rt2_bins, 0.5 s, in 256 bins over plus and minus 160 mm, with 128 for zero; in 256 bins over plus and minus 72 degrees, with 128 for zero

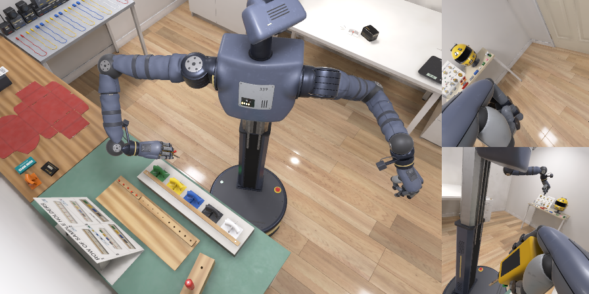R 205 -368 291, -43 32 -84, 2 94 35, 34, tips 1 18 122, 21 65 125, 6 70 126, -13 70 123, -28 87 110. L 302 565 343, 0 0 -100, -75 -67 0, 0, tips 21 -44 80, 18 -47 124, 6 -44 74, -10 -40 66, -22 -38 60. Base. Camera 897 37 1444, -53 -12 -84, -17 98 -3

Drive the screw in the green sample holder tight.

0 125 116 133 101 136 68 204 128 128 128 128 128 128 128 128 128 128 128 128 128 128 128 128 128 128 128 128 128 255 128 128 128 128 128 128 128 128 128 128 128 128 128 128 128 128 128 128
